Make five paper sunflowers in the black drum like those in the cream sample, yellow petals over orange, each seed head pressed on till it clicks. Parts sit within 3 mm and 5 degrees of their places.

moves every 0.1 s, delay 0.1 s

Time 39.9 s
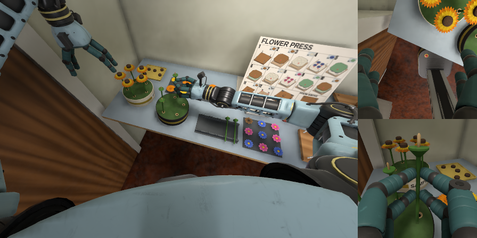C559 R499604355410509543543503590001t519492631i519510632m481509632r481491632e609576290 L427572343500600500599500515112t519566631i519434631m481434631r481566631e397549280

hold
hold
hold
hold
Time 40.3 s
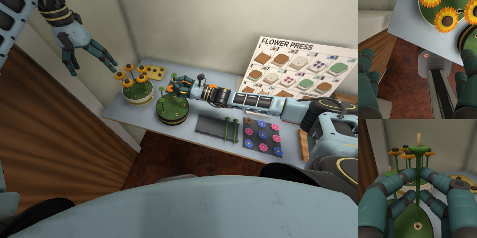C559 R497604356407499537537500593001t519492631i519510632m481509632r481491632e606576293 L427572343500600500599500515112t519566631i519434631m481434631r481566631e397549280

hold
R500502499501500499500
R501504498
R501506498502500499500
R501507498
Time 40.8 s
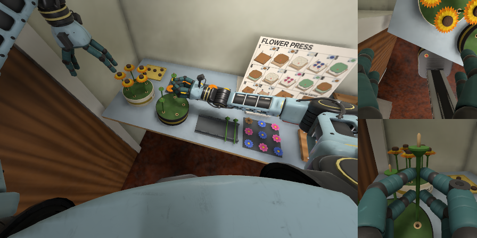C559 R497605356407500537537499593001t519492631i519510632m481509632r481491632e605576293 L427572343500600500599500515112t519566631i519434631m481434631r481566631e397549280

R500508499
R500509499
R500513499
R500516499
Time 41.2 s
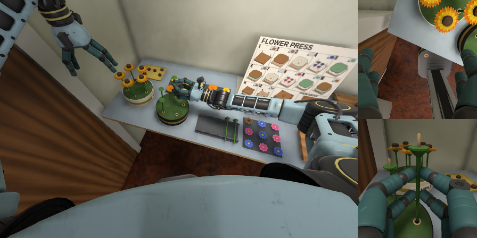C559 R497608356407499537537497593001t519492631i519510632m481509632r481491632e605577293 L427572343500600500599500515112t519566631i519434631m481434631r481566631e397549280

R500520499
R500522499
R500520499
R500516498
